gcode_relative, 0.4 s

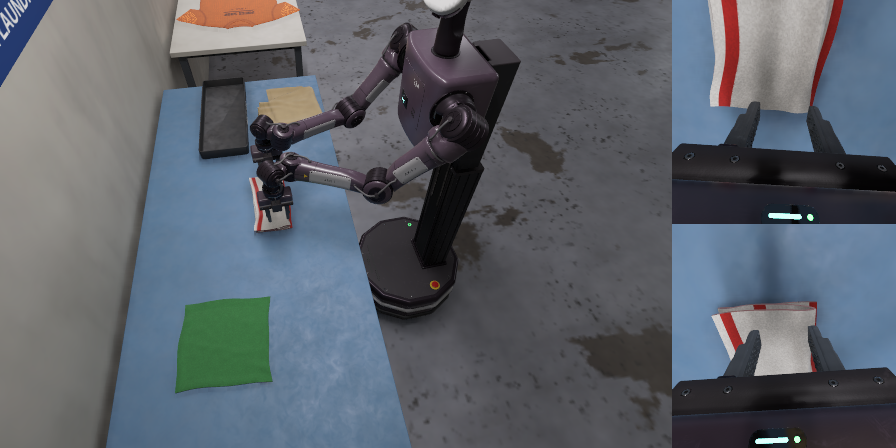R 598 -136 60, 0 0 -100, -100 -1 0, 52. L 595 92 60, 0 1 -100, -100 -2 0, 52. Base. Camera 576 941 1105, -13 -59 -80, -98 21 0

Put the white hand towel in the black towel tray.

T1 G91 G1 X0.2 Y0.5 Z-9.6
T2 G91 G1 X0.1 Y-0.1 Z-9.4 A0.0 B0.0 C-0.2 S51.7
